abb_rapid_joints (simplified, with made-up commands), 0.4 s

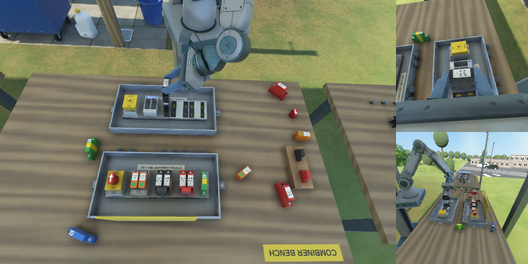R joints -3 28 -16 111 132 -62 131, 467 -237 152, -26 -71 -65, -94 35 -1, 41. Torso joints 504. Base. Camera 862 -293 606, -42 18 -89, 31 95 5
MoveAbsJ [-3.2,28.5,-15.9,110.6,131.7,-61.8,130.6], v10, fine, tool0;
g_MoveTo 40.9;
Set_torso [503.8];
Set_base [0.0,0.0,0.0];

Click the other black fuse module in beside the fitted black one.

MoveAbsJ [-4.6,35.8,-15.3,111.7,129.7,-56.0,137.4], v200, fine, tool0;
g_MoveTo 30.9;
